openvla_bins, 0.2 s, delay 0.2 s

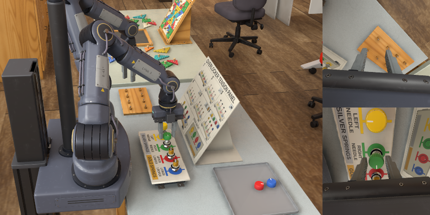R 23 103 1643, -1 87 49, 96 -12 24, 39. L -141 -132 1870, -2 87 49, -74 -34 58, 39. Base. Camera 1839, 1 -87 -49

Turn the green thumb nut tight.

128 128 128 129 57 89 90 128 128 128 128 128 128 91 128 128 128
